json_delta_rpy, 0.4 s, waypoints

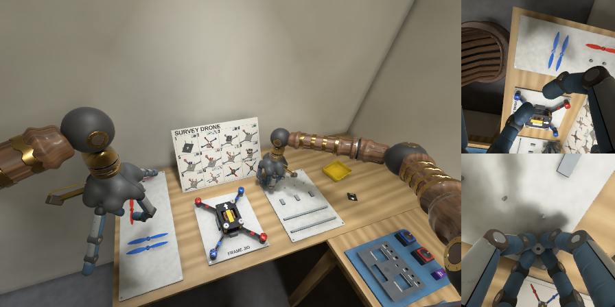R 707 -287 18, 0 0 -100, 34 94 0, 15, tips 0 -17 178, 17 0 178, 0 17 178, -17 0 178. L 495 292 320, 0 0 -100, 54 84 0, 24, tips 0 22 163, 145 0 159, 0 -22 163, -146 0 158. Base. Camera 116 170 852, 68 -28 -68, -33 -94 6

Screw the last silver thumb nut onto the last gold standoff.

{"right": {"position": {"x": -0.9, "y": 1.4, "z": 7.0}, "rotation": {"roll": 0.0, "pitch": 0.0, "yaw": 0.5}, "grip": 0.00, "thumb": {"thumb_x": 0.0, "thumb_y": 6.4, "thumb_z": -3.4}, "index": {"index_x": -11.1, "index_y": 0.1, "index_z": -6.2}, "middle": {"middle_x": -0.1, "middle_y": -11.1, "middle_z": -6.1}, "ring": {"ring_x": 11.2, "ring_y": -0.1, "ring_z": -6.1}}, "left": {"position": {"x": -0.4, "y": 0.1, "z": 0.2}, "thumb": {"thumb_x": 0.0, "thumb_y": 0.8, "thumb_z": 0.0}, "index": {"index_x": 0.7, "index_y": -0.8, "index_z": -1.0}, "middle": {"middle_x": 0.0, "middle_y": 0.7, "middle_z": 0.3}, "ring": {"ring_x": 0.1, "ring_y": 0.0, "ring_z": 0.1}}, "base": {"forward": 0.0, "left": 0.1, "turn_left": 0.0}}
